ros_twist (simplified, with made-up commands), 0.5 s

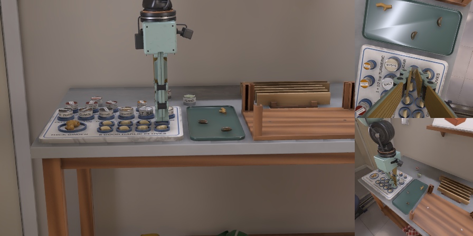R 430 -721 48, 1 -1 -100, -100 -7 -1, 12. Camera -1024 -741 472, 96 -1 -29, -2 -100 -1

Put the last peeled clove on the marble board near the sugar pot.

twist: {linear: {x: 0.000, y: 0.000, z: -0.010}, angular: {x: 0.00, y: 0.00, z: 0.00}}
gripper: {position: 0.020}
